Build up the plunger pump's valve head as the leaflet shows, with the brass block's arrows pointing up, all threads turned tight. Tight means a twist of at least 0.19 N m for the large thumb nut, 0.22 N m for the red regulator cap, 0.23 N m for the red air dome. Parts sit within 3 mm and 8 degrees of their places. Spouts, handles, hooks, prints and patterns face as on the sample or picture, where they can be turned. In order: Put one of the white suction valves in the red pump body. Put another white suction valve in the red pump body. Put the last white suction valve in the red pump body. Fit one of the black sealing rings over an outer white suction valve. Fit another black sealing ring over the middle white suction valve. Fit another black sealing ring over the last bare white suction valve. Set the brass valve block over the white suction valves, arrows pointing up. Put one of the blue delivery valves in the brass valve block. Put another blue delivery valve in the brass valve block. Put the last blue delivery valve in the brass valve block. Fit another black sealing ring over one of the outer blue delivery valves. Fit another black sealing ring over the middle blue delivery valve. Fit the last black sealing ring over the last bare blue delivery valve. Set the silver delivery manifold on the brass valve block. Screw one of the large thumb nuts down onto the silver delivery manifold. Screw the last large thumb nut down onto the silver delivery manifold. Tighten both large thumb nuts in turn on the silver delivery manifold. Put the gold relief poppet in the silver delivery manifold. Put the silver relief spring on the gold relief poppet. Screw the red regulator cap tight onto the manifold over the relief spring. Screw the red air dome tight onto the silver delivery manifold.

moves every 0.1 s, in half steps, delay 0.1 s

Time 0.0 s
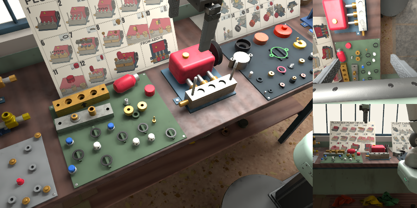C554 R517585356500600500544500410110e594507313

hold
R496502495500504500500
R488504492500510500500
R478506486500520500500
R474506481500530500500
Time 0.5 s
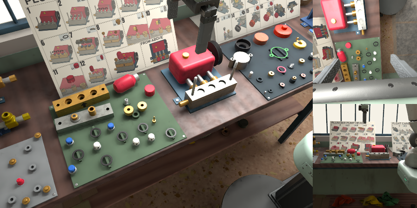C554 R514586355500600500536500407110e591508312

R470506479500536500500
R470508479500540500500
R468508479500542500500
R471508480500542500500
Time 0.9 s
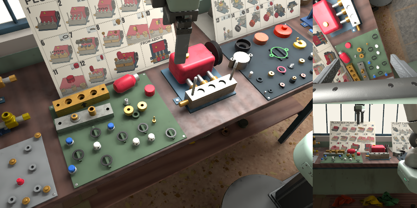C554 R507587350500600500507500400110e586510310

R474508481500542500500
R475508483500542500500
R475506483500542500500
R472506482500542500500
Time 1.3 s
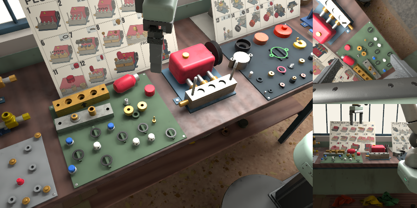C554 R501589346501600500474500403110e581512307

R474506481501542502500
R474508481501542502500
R472508482498542501500
R471508480498542501500
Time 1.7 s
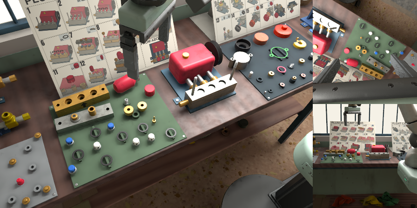C554 R495591342500600500444500417110e576514304

R471508480500542500500
R473508479500538500500
R472508482500534500500
R475506483500528500500
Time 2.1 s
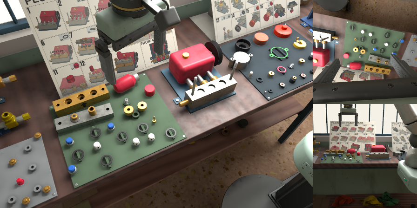C554 R489592337500600500422500438110e570518301

R481504487500520500500
R484504490500514500500
R490502493500508500500
hold
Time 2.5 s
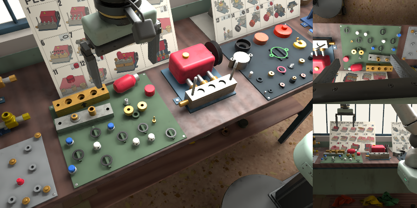C554 R485593335500600500415500447110e567520299

hold
hold
R502502499500498500460
R506514499500494500460
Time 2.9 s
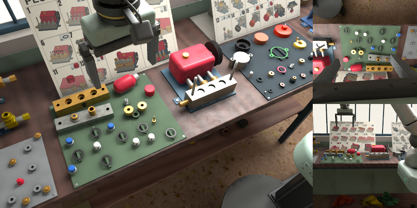C554 R485593335500600500415500447101e567520299

R511528499500488500460
R514544498500474500460
R516556497500464500461e503498497
R517560499500458500500e499500498
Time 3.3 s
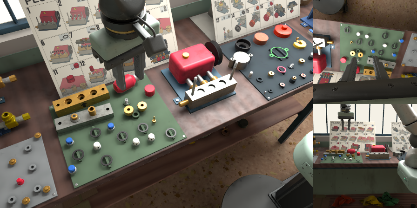C554 R489603335500600500426500432026e568519299

R516558497500456500500
R514554498500456500500
R513552499500456500500
R513550499500456500500
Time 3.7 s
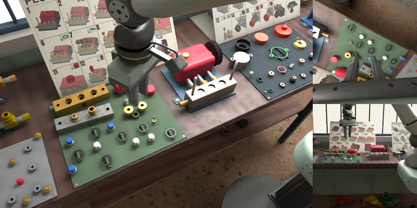C554 R492615334500600500454500411026e567520300

R514550498500456500500
R514552498500456500500
R513554499500456500500
R513554499500456500500
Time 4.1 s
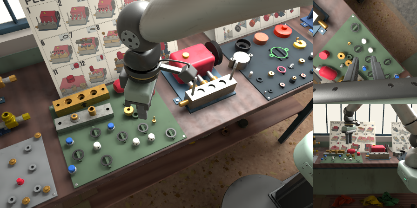C554 R495627334500600500487500401026e565521303

R514556498500458500500
R512554497500464500500
R510548498500470500500
R506538499500480500500
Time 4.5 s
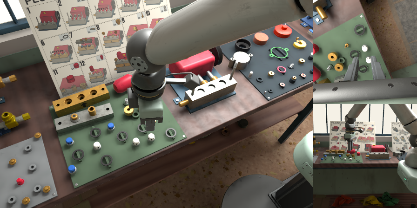C554 R497639333501600500515500401026e562523305

R504526500499490503500
R502514499
R500504500500500500500
hold
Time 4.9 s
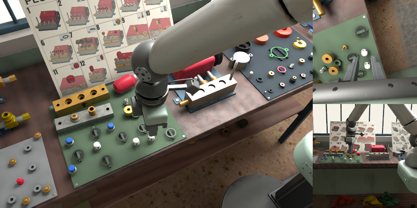C554 R498643333499600500520500402026e561524306

hold
R500516500
R500534500500502500500
R501544502
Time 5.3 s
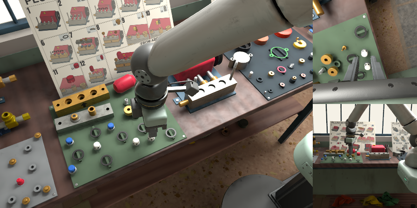C554 R498646333500600500519500402026e559526307

R501542502
R500532500
R499522498
R500510500
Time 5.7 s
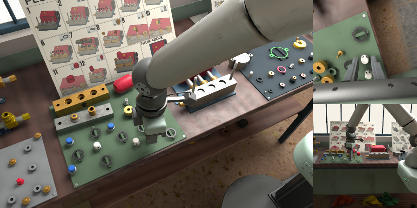C554 R498654333500600500519500402026e555529307

hold
hold
R500500500
R500500500500500500489
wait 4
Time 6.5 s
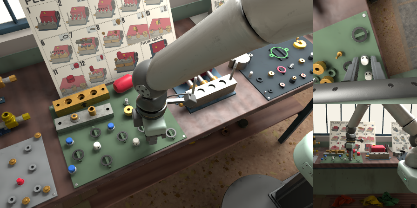C554 R498654333500600500519500402026e555529307

hold
hold
hold
R500488500
R500472500
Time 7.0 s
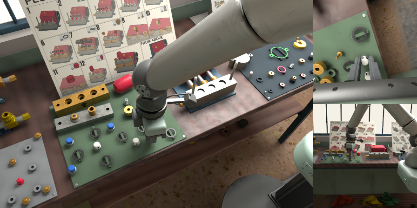C554 R498653333500600500519500402016e555529307

R501450502500498500500
R507432506
R517420514500496500500
R531416523500492500500
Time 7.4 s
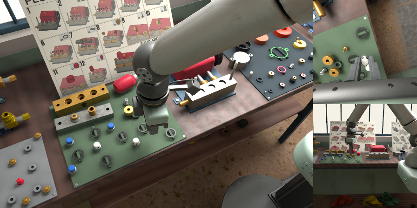C554 R500639335500600500521500402016e564522307

R545424534500492500500e561460507
R558438544501492497500
R566454551501490497500
R571468558500490500500
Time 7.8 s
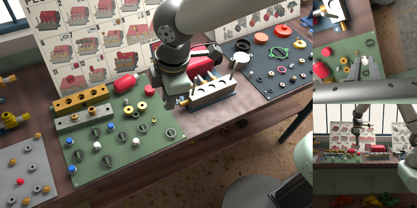C554 R512625344500600500528500404016e577513310

R576480560500492500500
R579488561500492500500
R577496561499490498500
R576504560499490498500
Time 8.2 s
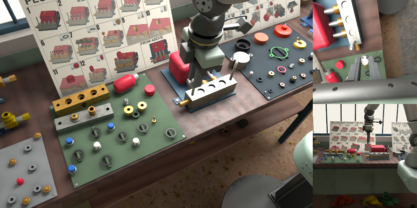C554 R529622358500600500534500406016e588509316

R576514560502490499500
R573522559502492499500
R566538553500494500500
R556552545500494500500
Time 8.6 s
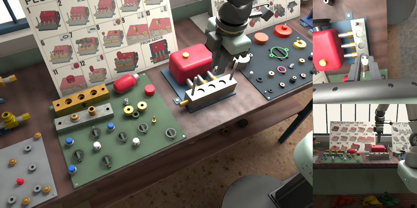C554 R545627370500600500540500409016e591508321

R538556531502494499500
R521554517502496499500
R510542507500498500500
R503528503
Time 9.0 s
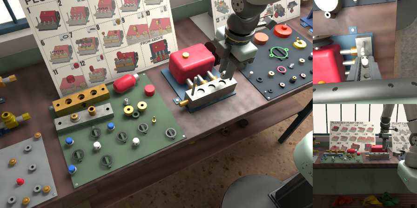C554 R551638375500600500543500410016e585511326

hold
R500504500
R499500498
hold
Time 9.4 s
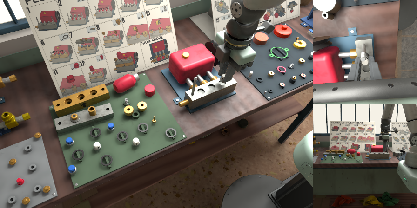C554 R552640375500600500543500410016e584512327

hold
R500502500
R500506500
R500508500
R502510499
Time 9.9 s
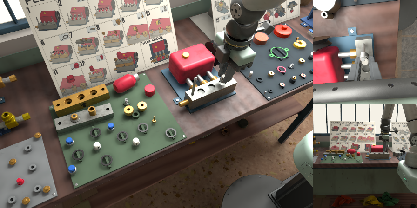C554 R551641375500600500543500410016e583512327

R502512499
R500512500
R500510500
R500510500
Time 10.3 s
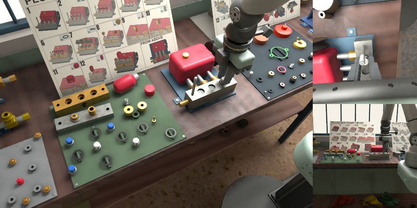C554 R552644375500600500543500410016e581513328

hold
hold
R500500500500500500497
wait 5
R500500500500498500509
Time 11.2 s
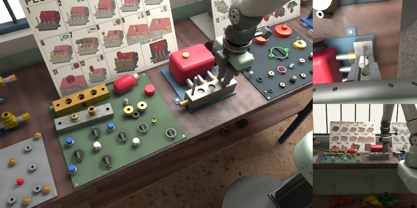C554 R552644375500600500543500410016e581514329

hold
hold
hold
R500494500
R500484500
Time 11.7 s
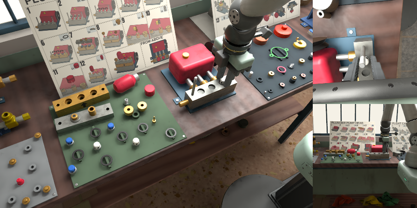C554 R552644375500600500544500410025e581513328

R497464499
R496442495
R486428489
R468422478
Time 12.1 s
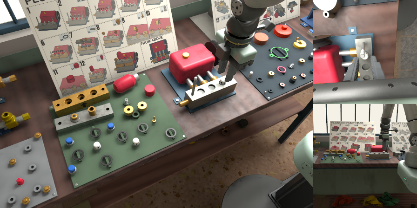C554 R551634374500600500544500410025e589509323

R448434464
R432456452
R422482446
R419502443
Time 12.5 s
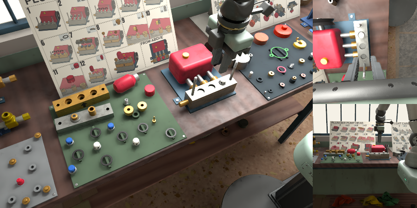C554 R538622366500600500544500410025e591508318

R419516443
R419524443
R420528442
R421530444
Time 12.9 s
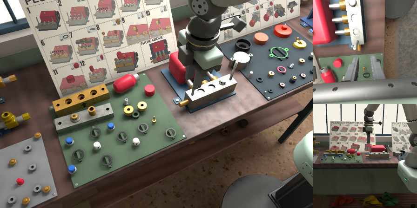C554 R522625354500600500544500410025e583511315

R421530444
R422532446
R424536445
R426540449
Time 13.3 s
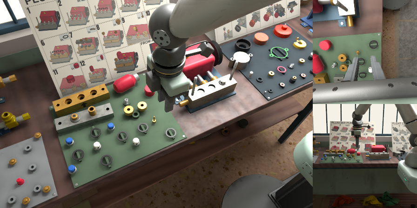C554 R502633340500600500544500410025e566520310

R435540455
R448540464
R465536477e465532485
R483528488
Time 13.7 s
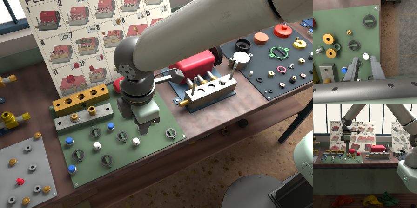C554 R489642331500600500544500410025e556528307

R496518495
hold
R498502501
hold
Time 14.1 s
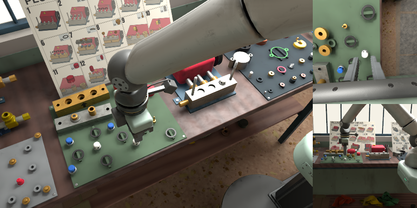C554 R488645330500600500544500410025e554530306

R500500500
R500506500
R500520500
R500532500
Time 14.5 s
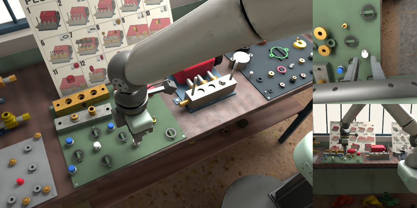C554 R488647330500600500544500410025e553531306

R500536500
R500530500
R500522500
R500512500
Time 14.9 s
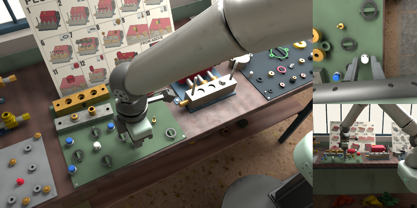C554 R488654330500600500544500410025e550534307

hold
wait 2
R500500500500500500489
hold
hold
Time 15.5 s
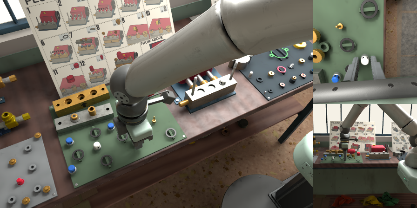C554 R488654330500600500544500410016e550534307

hold
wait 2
R500488500
R503474501
R513456509
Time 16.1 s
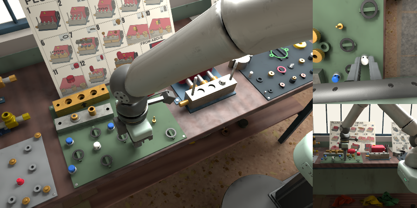C554 R488652330500600500544500410016e551533307

R527444521
R545440534
R558442544
R566446547499500498500
